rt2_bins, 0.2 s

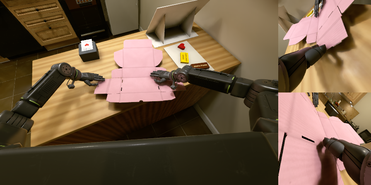R 519 -175 837, 3 4 -100, 69 72 5, 39, tips 44 73 63, 22 121 81, 3 129 85, -15 124 79, -32 104 71. L 519 279 847, -6 13 -99, -45 88 14, 41, tips 44 -74 63, 23 -125 76, 4 -130 85, -15 -123 81, -33 -104 71. Base. Head -4 61. Camera 119 -4 1462, 47 -3 -88, -6 -100 0

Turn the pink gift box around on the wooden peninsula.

0 128 128 128 128 128 128 133 128 128 128 128 128 128 128 128 128 128 127 129 128 128 128 128 128 128 128 129 127 131 128 128 128 127 130 131 128 127 127 128 128 128 128 128 128 128 128 128 128 128
